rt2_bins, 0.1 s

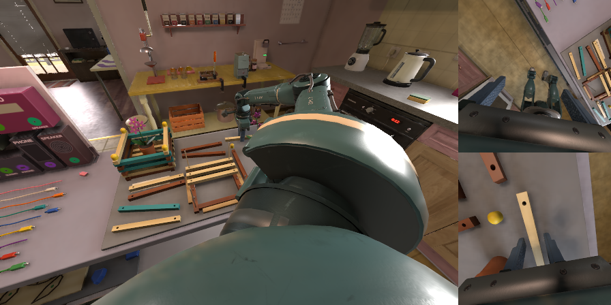R 350 -651 28, 0 0 -100, 66 -75 0, 36. L 384 161 405, 0 0 -100, 0 -100 0, 110. Base. Head -59 43. Camera 72 -71 513, 38 -63 -68, -86 -52 0

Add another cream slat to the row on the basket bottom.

0 128 128 128 128 128 128 255 128 128 128 128 128 128 0 128 128 128 128 128
